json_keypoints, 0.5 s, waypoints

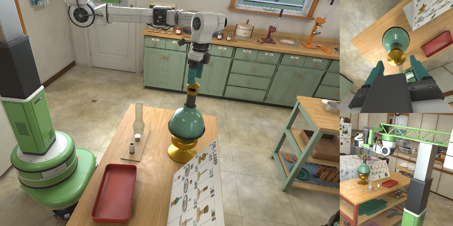R 875 -230 443, 0 0 -100, -40 -91 0, 74. Base. Camera 783 -1097 840, 0 83 -56, 99 6 9
{"arm": {"points": [874.7, -229.4, 563.3, 894.2, -186.7, 443.3, 856.2, -272.7, 443.4]}, "base": [0.0, 0.0, 0.000]}

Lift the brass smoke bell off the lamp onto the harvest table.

{"arm": {"points": [874.5, -228.7, 530.3, 893.9, -186.0, 410.3, 855.9, -272.0, 410.4]}, "base": [0.1, 0.1, 0.000]}
